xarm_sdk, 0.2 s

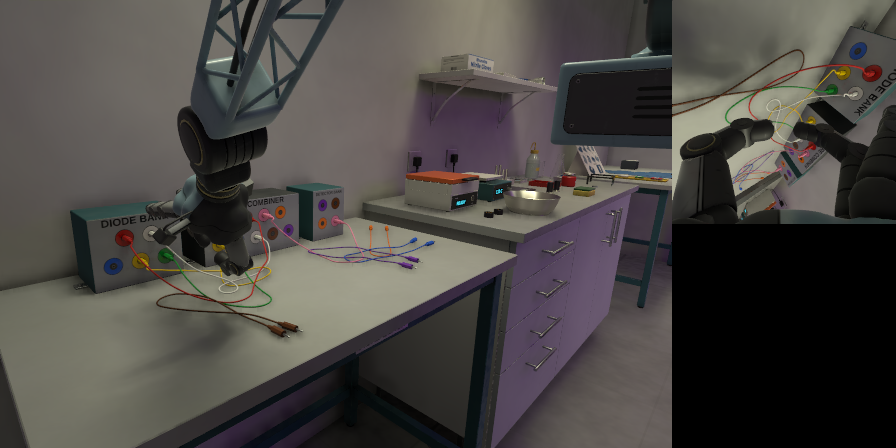R 664 326 113, 61 -30 -74, 80 18 58, 23, tips 0 -24 158, 30 125 157, 0 22 160, -30 125 157. Camera 68 702 330, 62 -74 -24, -76 -65 2
arm.set_servo_cartesian([663.5, 325.5, 113.0, 141.9, 20.0, 87.6])
arm.set_gripper_position(128)
arm.move_thumb(0.0, -24.3, 157.5)
arm.move_index(30.3, 124.6, 157.1)
arm.move_middle(0.0, 21.9, 160.2)
arm.move_ring(-30.3, 124.7, 156.8)

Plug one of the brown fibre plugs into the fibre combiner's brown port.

arm.set_servo_cartesian([659.3, 324.6, 112.0, 142.4, 20.4, 85.2])
arm.set_gripper_position(126)
arm.move_thumb(0.0, -24.4, 157.7)
arm.move_index(30.3, 124.6, 157.6)
arm.move_middle(0.0, 22.4, 160.4)
